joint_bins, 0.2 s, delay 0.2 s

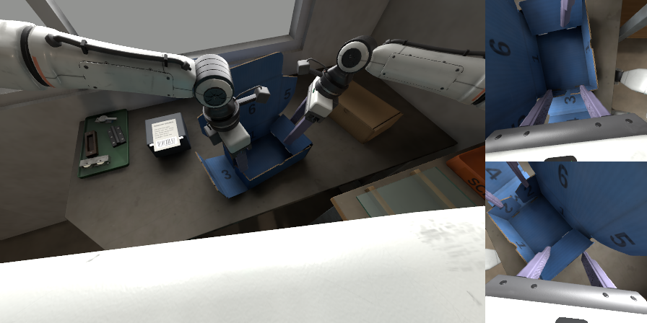R joints 80 51 -90 93 95 -68 -27, 507 -208 816, 7 30 -95, 91 -40 -6, 80. L joints 98 13 -108 100 91 -66 20, 418 -22 831, 8 -12 -99, -92 -39 -3, 70. Torso joints 313. Base. Head -7 59. Camera 135 -8 1267, 52 -6 -85, -12 -99 0

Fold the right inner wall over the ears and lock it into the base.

122 144 122 157 77 149 123 159 128 128 128 128 128 128 128 143 128 128 128 128 128 128
